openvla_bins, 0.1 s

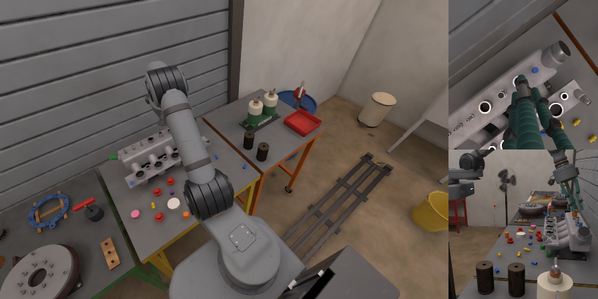R -269 -142 982, -10 31 95, 72 -63 28, 27. Base. Camera 1717, 0 -65 -76

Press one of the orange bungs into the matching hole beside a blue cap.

126 129 134 128 128 128 2 128 128 128
